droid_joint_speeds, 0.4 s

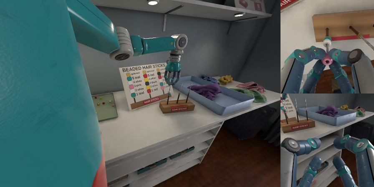R joints 4 29 -72 109 -86 -42 -123, 320 -29 147, 85 53 -1, 38 -61 -70, 30, tips 0 -22 123, 22 0 123, 0 21 123, -22 0 123. L joints 51 47 -33 60 -120 95 29, 557 427 200, 0 0 -100, 95 30 0, 12, tips 0 12 123, 12 0 123, 0 -13 123, -13 0 123. Torso joints 565. Base. Head 58 28. Camera 124 77 407, 47 75 -47, 85 -53 0

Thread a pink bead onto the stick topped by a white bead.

[0.00, 0.00, 0.00, 0.00, 0.00, 0.00, 0.00, 0.77, 0.000, 0.000, 0.000, 0.000, 0.000, 0.000, 0.000, 0.000, 0.000, 0.000, 0.000, 0.000, -0.07, -0.09, -0.06, -0.15, -0.05, -0.19, -0.06, 1.00, 0.000, 0.000, 0.000, 0.000, 0.000, 0.000, 0.000, 0.000, 0.000, 0.000, 0.000, 0.000, 0.000, 0.000, 0.000, 0.000, 0.00, 0.00]
